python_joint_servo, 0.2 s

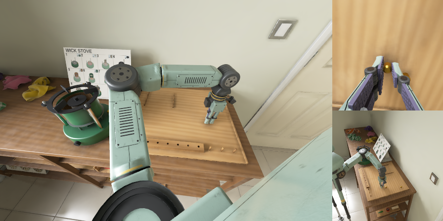R joints 6 107 90 106 73 86 5, 468 -418 38, 0 0 -100, 90 -44 0, 15. Torso joints 606. Base. Head -28 46. Camera 227 -38 507, 61 -33 -72, -47 -88 0
arm.servo_j([0.101, 1.868, 1.563, 1.846, 1.283, 1.499, 0.087])
arm.gripper.move(0.015)
torso.move(0.606)
base.move(0.000, 0.000, 0.000)
head.move(-0.488, 0.804)

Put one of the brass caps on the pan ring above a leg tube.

arm.servo_j([0.020, 1.898, 1.506, 1.879, 1.240, 1.533, 0.122])
arm.gripper.move(0.008)
